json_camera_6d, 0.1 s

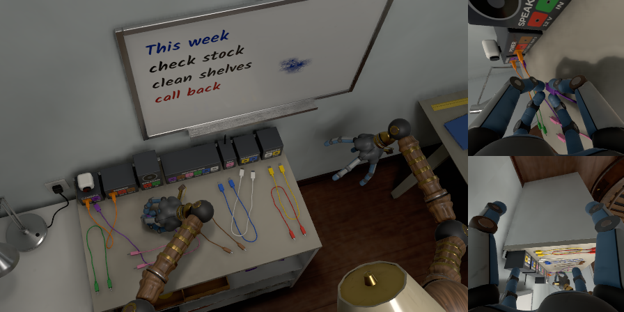R 462 28 1893, -53 45 71, -51 50 -70, 195, tips 0 -110 179, 109 0 179, 0 109 179, -109 0 179. L -336 233 1791, -80 13 59, 55 -26 80, 17, tips 0 21 179, 16 0 176, 0 -16 176, -23 -2 178. Base. Camera 1755, 4 -47 -88
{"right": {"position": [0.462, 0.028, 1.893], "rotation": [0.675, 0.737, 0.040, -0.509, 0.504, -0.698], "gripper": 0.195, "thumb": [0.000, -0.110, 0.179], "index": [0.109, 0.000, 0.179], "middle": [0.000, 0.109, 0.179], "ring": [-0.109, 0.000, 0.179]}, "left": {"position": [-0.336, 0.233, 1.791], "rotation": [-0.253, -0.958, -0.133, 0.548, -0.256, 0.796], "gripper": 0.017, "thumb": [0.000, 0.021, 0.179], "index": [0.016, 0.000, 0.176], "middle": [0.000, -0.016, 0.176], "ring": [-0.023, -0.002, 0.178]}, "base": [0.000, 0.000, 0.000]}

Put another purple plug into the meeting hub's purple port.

{"right": {"position": [0.462, 0.028, 1.892], "rotation": [0.675, 0.736, 0.040, -0.509, 0.505, -0.698], "gripper": 0.195, "thumb": [0.000, -0.110, 0.179], "index": [0.109, 0.000, 0.179], "middle": [0.000, 0.109, 0.179], "ring": [-0.109, 0.000, 0.179]}, "left": {"position": [-0.336, 0.232, 1.788], "rotation": [-0.254, -0.958, -0.132, 0.547, -0.255, 0.797], "gripper": 0.002, "thumb": [0.000, 0.017, 0.176], "index": [0.016, 0.000, 0.175], "middle": [0.000, -0.015, 0.176], "ring": [-0.017, 0.003, 0.176]}, "base": [0.000, 0.000, 0.000]}
